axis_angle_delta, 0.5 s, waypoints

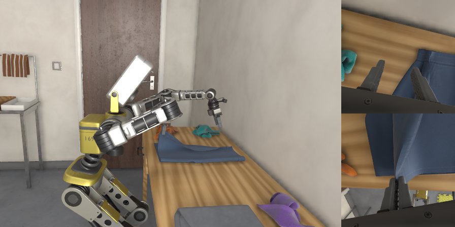R 276 193 888, -7 25 -97, 25 -93 -26, 4. L 625 340 912, 34 6 -94, 18 -98 0, 50. Base. Camera 323 -1253 1363, -1 97 -24, 100 2 5

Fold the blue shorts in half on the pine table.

right position: 0.4 -0.6 0.0; rotation: -0.07 -0.03 -1.00 1.1; gripper: 0.3
left position: -0.6 1.1 0.0; rotation: -0.61 -0.16 -0.77 0.2
base: 0.0 0.0 1.9
